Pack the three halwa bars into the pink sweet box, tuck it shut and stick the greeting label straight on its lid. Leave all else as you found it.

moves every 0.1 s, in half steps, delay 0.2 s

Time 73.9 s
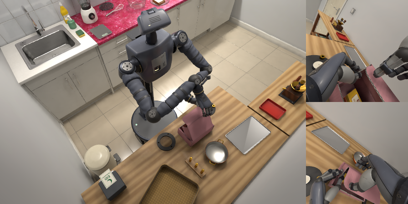C555 R570753407500600500560499420058t515510625i521583625m504583626r488583622l472586609e489729385 L577771411529521407405499470000t516463624i521449626m505449624r487451622l472450609e590764506

Rt500501499
R500506500
hold
hold
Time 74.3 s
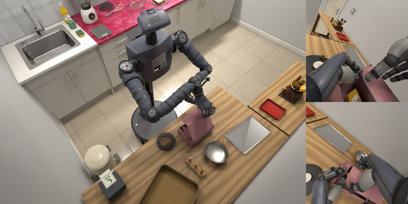C555 R569757408500600500561500421057t515511625i521583625m504583626r488583622l472586609e488727384 L577771411529521407405499470000t516463625i521449626m505449624r488451622l472450609e590764506

R499500498
hold
R499500498
R499500496t500500501
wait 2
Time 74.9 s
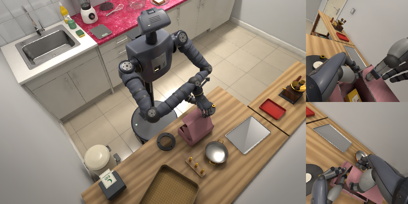C555 R569757408500600500561500421057t515511624i521583625m504583626r488583622l472586609e488727384 L577771411529521407405499470000t516463625i521449626m505449624r488451622l472450609e590764506

hold
L498500501t501486495i500503499r500504498
Lt500495499i500501500m500501500r500501499e492510508
L497500503t500501500i500499500m500499500r500499500l500499500
L495500503t500502500i500498501m500498500r501498500l500497500e487516512
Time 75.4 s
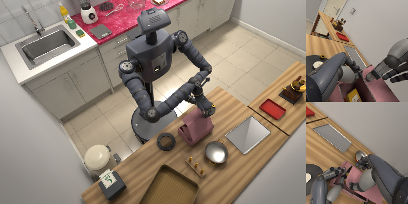C555 R569757408500600500561500421057t515510625i521583625m504583626r488583622l472586609e488727384 L577771412529521407405499470000t516463625i521449626m505449624r487451622l472450609e590764506

Rt500501499 L495498505t500503500i500496501m500496500r500497500l500496500e487516512
L492498510t500504500m500495500r500496500l500495500e485516514
R500500500 L483494523t500510500i500483499m500488501r500488500l500487500e481520522
L479490537t500517500i501472497m500481501r500478500l499479501e480524534
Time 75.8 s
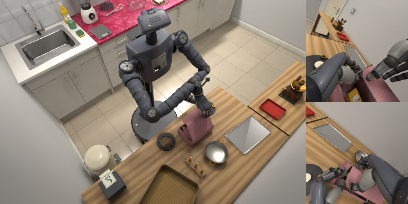C555 R569757408500600500561500421057t515511624i521583625m504583626r488583622l472586609e488727384 L576771412529522407405499470005t516466625i521446627m505445624r488448622l472447609e588767508

L493488543503510495500t500523499i500471497m500479500r500476500l500474501e501510560
L517488543508522492500t499522499i499478499m500478500r500476500l498476500e527490586
L542492535510532491500t499513499m500484500l501486499e543470601
L554494525512534491500i500496501r500490499l502495499e548456603
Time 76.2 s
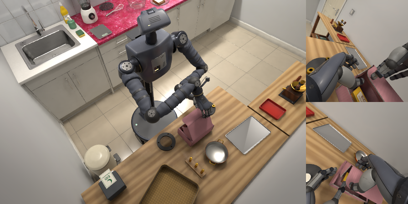C555 R569757407500600500561500421057t515511624i521583625m504583626r488583622l472586609e488727384 L573769420525523406403501475051t516487625i521418625m504424625r488423622l471421610e585771516

Rt500500501 L556494518512536489500t500501500l502497499e553436592
L552496511512536489500e557422576
L545498505512536489500e551420559
L539500500512534489500l500499500e541426545
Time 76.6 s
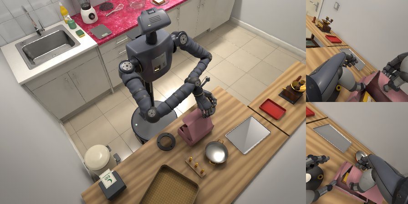C555 R569757408500600500561500421057t515511624i521583625m504583626r488583622l472586609e488727384 L583768425503530405400510500070t515496624i521411626m504411625r487410622l472410609e595762537

Rt500499500 L531502494512534491500
L526502489512534491500
L521502486512536489500
L519504485513536488500
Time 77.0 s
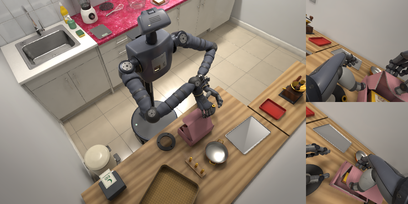C555 R569757408500600500561500421057t515511625i521583625m504583626r488583622l472586609e488727384 L591769424479540411406517529070t515496624i521411626m504411625r487410622l472409609e605744548

L516504481513536488500
L515504479512536489500
L513504478512534491500
L510504477512534491500
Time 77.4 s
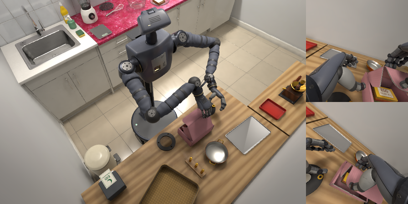C555 R569757408500600500561500421057t515511625i521583625m504583626r488583622l472586609e488727384 L594770421463549421417520552070t515496624i521411626m504411625r487410622l472409609e608737548

Rt500499499 L508504475512536489500
L508506475513536488500
L508504475513534488500
L510502475512534489500
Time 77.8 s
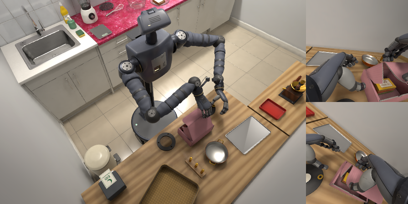C555 R569757408500600500561500421057t515511624i521583625m504583626r488583622l472586609e488727384 L595772417448558437435520573070t515496624i521411626m504411625r487410622l472409609e613728542

L508504475512534489500
Rt500500501 L508506475513534488500e505444431
Rt500501501 L508506475513536488500
L508506475513536488500
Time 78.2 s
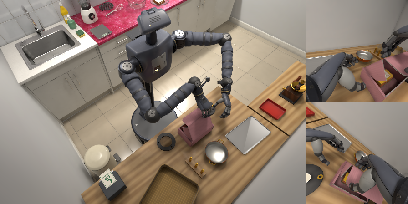C555 R569757408500600500561500421058t515510624i521583625m504583626r488583622l472586609e488727384 L597773412440568457457517588070t515496624i521411626m504411625r487410622l472409609e617713528

L506506474513534488500
L505508472513534488500
L503510470512534489500
L498514469512534491500
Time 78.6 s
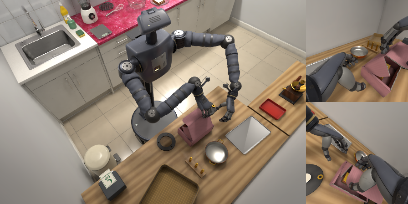C555 R569757408500600500561500421057t515511625i521583625m504583626r488583622l472586609e488727384 L598775408438576480482511598070t515496624i521411626m504411625r487410622l472409609e616705512

L491526465512534491500
L482536461512532491500
Rt500500499 L467548467506520492500
L457554476
